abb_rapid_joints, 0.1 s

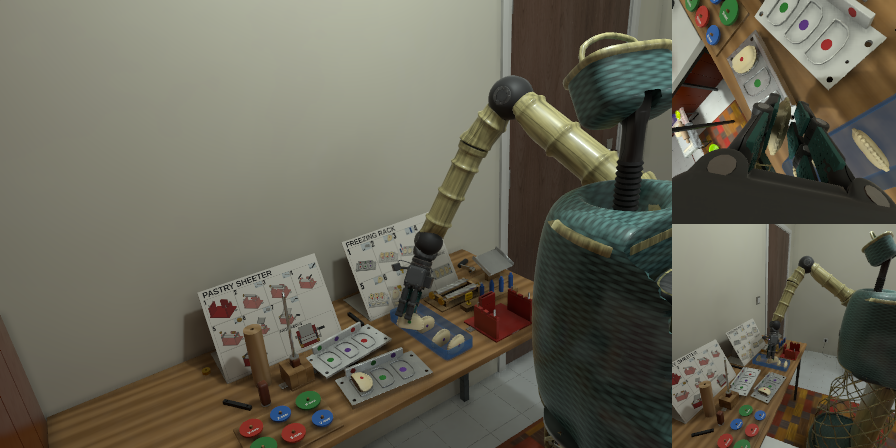R joints 126 -4 24 108 41 -21 124, 634 125 155, -9 50 -86, 55 -69 -46, 22. Torso joints 742. Base. Camera -507 886 1046, 83 -41 -39, -48 -87 -11
MoveAbsJ [126.4,-3.7,24.1,108.4,40.7,-20.9,123.6], vmax, fine, tool0;
g_MoveTo 21.9;
Set_torso [741.9];
Set_base [0.0,0.0,0.0];

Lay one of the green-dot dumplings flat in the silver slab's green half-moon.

MoveAbsJ [123.7,-0.4,28.6,110.0,45.9,-14.7,124.7], vmax, fine, tool0;
g_MoveTo 20.3;
Set_base [0.1,0.0,0.0];
